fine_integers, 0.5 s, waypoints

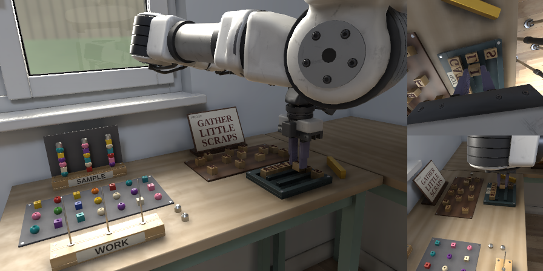R 460 -348 43, 0 0 -100, -94 35 0, 25. Base. Camera 129 339 336, 67 -69 -27, -72 -69 -6
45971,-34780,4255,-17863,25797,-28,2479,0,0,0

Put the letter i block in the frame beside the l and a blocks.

45950,-34973,3412,-17868,25796,-27,1379,-21,4,1
